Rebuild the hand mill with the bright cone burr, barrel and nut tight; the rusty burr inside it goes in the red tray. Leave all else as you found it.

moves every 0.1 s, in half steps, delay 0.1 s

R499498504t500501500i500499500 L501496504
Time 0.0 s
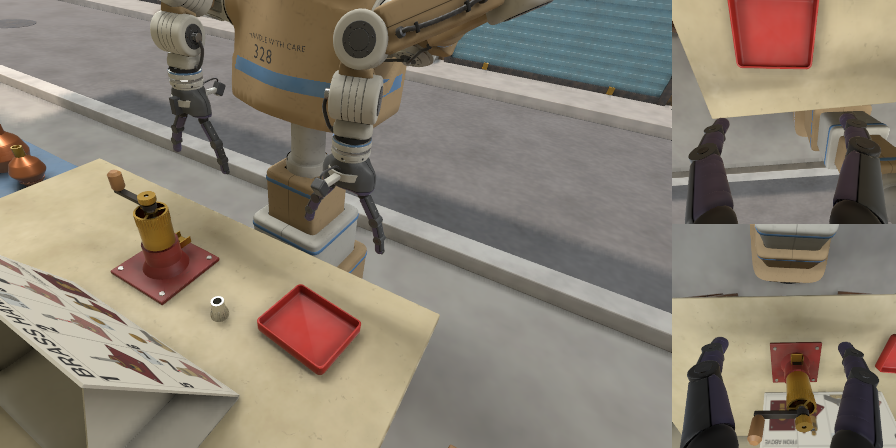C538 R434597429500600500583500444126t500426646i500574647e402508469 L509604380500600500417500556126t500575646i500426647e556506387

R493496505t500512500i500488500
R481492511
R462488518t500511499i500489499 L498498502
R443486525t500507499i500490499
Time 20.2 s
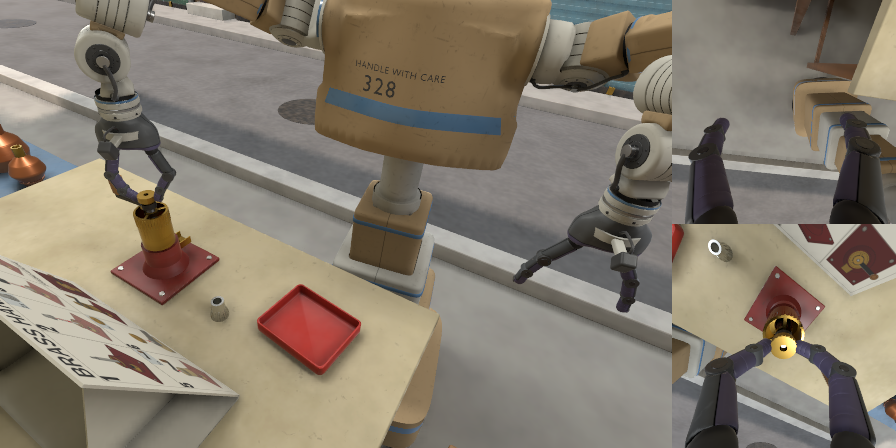C538 R421597391500600501401500489023t500479646i500519646e422508442 L598604349500600500406500534126t500575646i500426647e641506367

hold
hold
Rt500511496i500484494
R502496501500504500500t500504499i500494498
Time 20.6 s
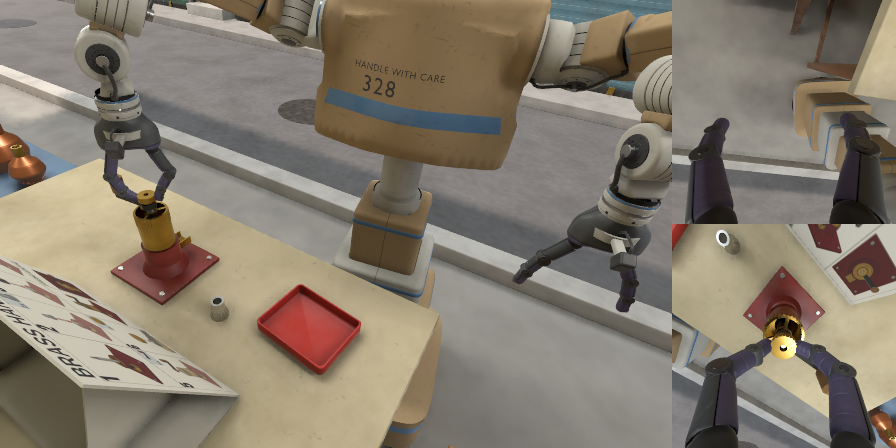C538 R421597391500600500401500483023t500479646i500519646e422509443 L597604349500600500406500534126t500575646i500426647e641506367

R502496501500516500500t500499500i500501500
R502496501500536500500t500497500i500503500
R502496501500570500500t500496500i500504500
R501498503500602500500
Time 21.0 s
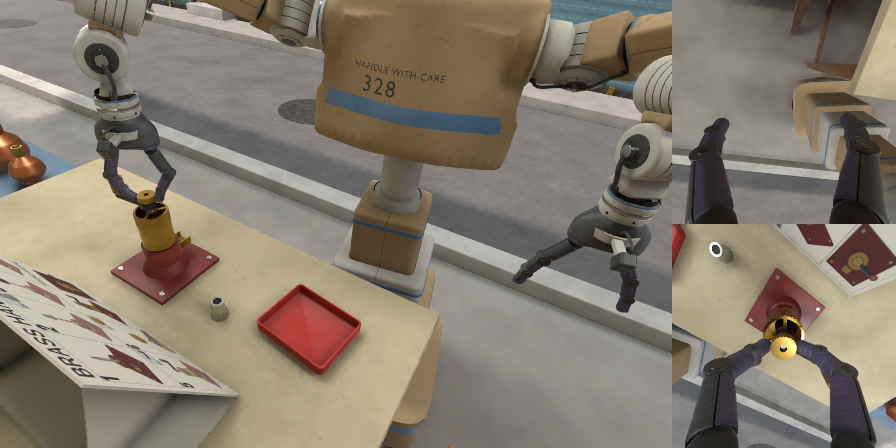C538 R421597391500600500400500502028t500477646i500521646e421509443 L597604349500600500406500534126t500575646i500426647e641506367

R502498505500618500500i500503500
R503498504500620500500
R501498503500620500500
R501498503500618500500i500501500e504500491
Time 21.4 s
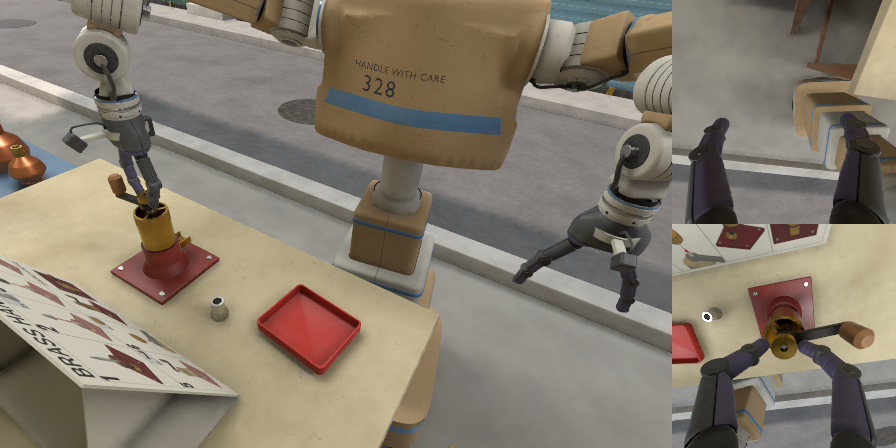C538 R421597391500600500434500575034t500474646i500524646e420512443 L597604349500600500406500534126t500575646i500426647e641506367

R501498503502622501500
R502496501500622500500e506496492
R501498503500622500500
R501496503500620500500e503502495
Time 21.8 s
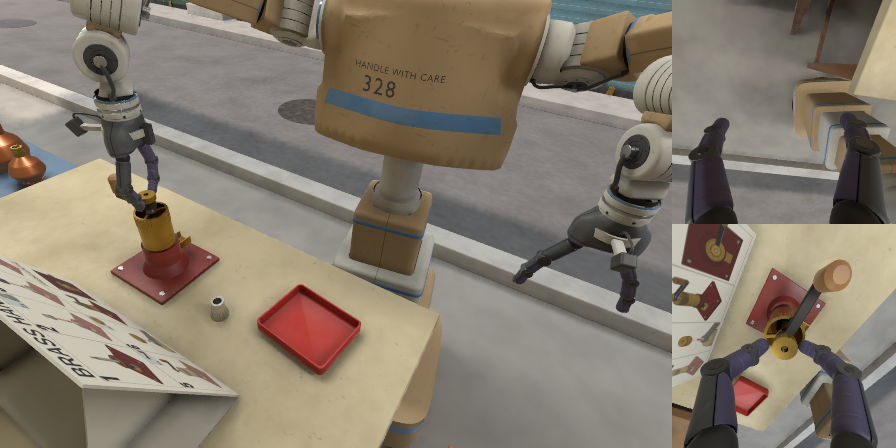C538 R421597391500600500515500599034t500474646i500525646e420513443 L597604349500600500406500534126t500575646i500426647e641506367

R501498503500622500500e505496494
R501496503500620500500
R503496504500620500500e503500495
R503498504500620500500
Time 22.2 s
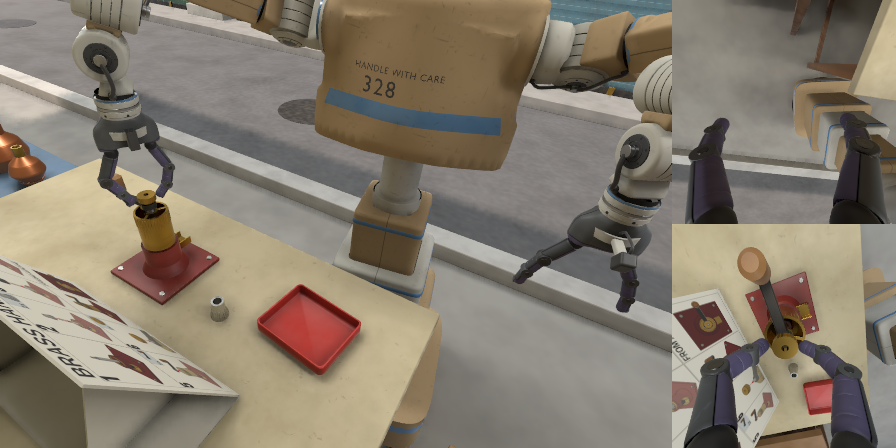C538 R421597391500600500586500552034t500474646i500525646e420513443 L597604349500600500406500534126t500575646i500426647e641506367

R502498501500618500500e504500493
R501498503500620500500e506494492
R501496503500622500500
R501498503500622500500e503502495
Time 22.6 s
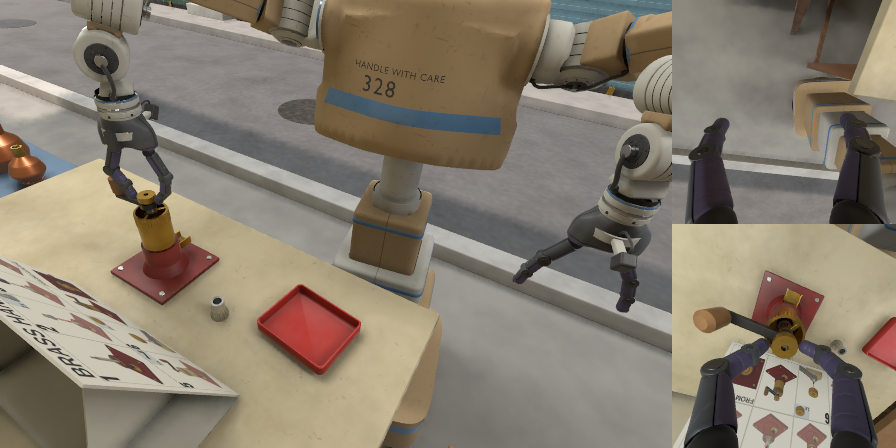C538 R421597391500600500595500469034t500474646i500525646e420512443 L597604349500600500406500534126t500575646i500426647e641506367

R501498503500622500500
R502496501500622500500e503500495
R501498503500620500500e504494495
R501496503500618500500
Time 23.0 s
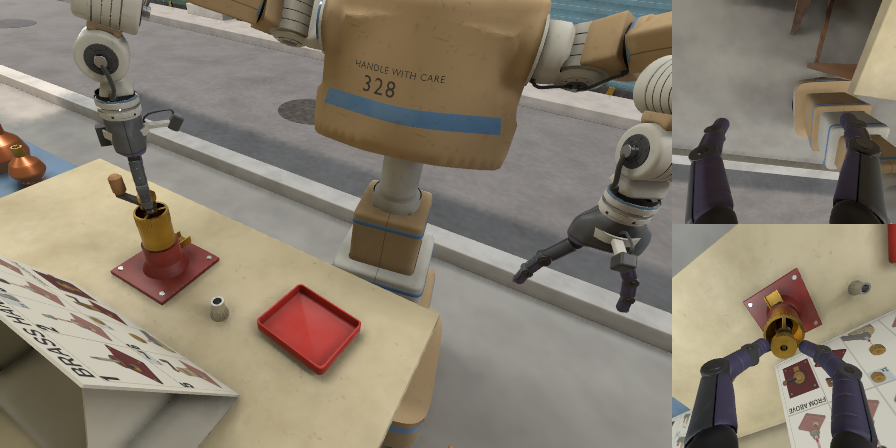C538 R421597391500600500537500407034t500474646i500525646e420513443 L597604349500600500406500534126t500575646i500426647e641506367

R503496504500620500500e502502496
R501498503500620500500
R502498501499620502500e500506496
R501498503500610500500
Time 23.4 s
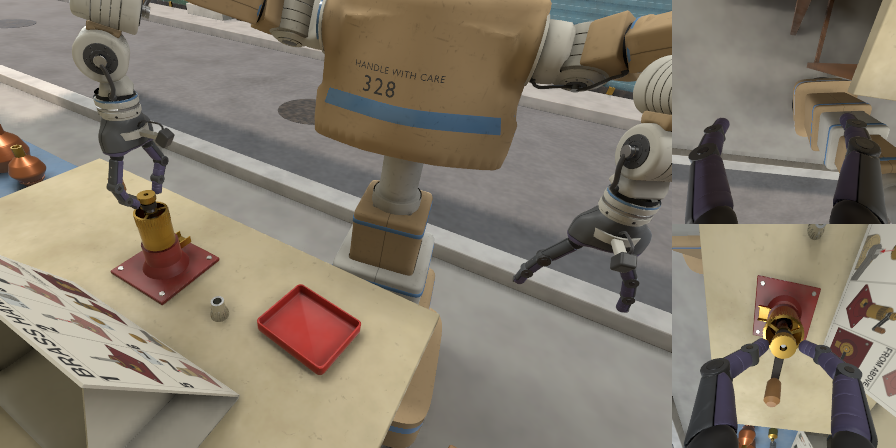C538 R421597391500600501453500412034t500474646i500525646e420513443 L597604349500600500406500534126t500575646i500426647e641506367

R503496504498572499500
R501498503500528500500
hold
hold
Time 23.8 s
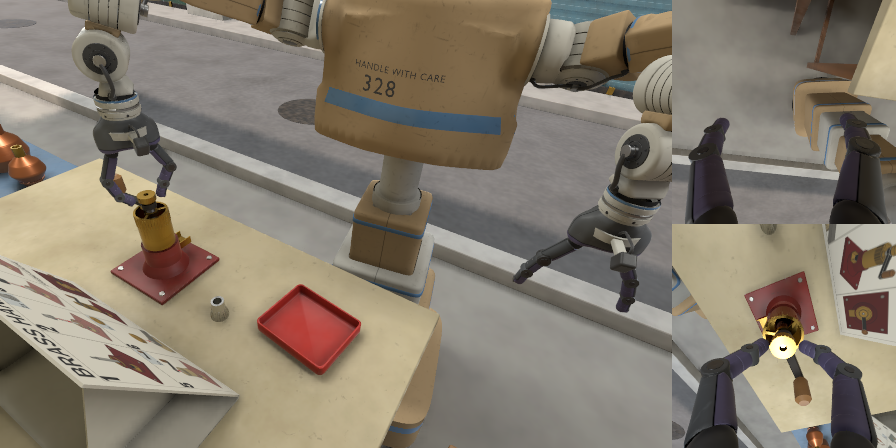C538 R421597391500600500420500440034t500474646i500525646e419514443 L597604349500600500406500534126t500575646i500426647e641506367

Rt500505500i500496500
hold
Rt500505500i500496500
Rt500500499i500496500
